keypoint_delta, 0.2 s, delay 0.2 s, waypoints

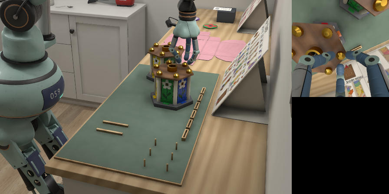R 144 474 1204, 0 100 0, 98 0 21, 27, tips 0 -22 146, 19 11 146, -19 11 147. Base. Camera 634, 0 46 89, 100 0 0

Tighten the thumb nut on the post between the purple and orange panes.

R500516500505500500496499498t500501500i500500500m500500500 B500500500
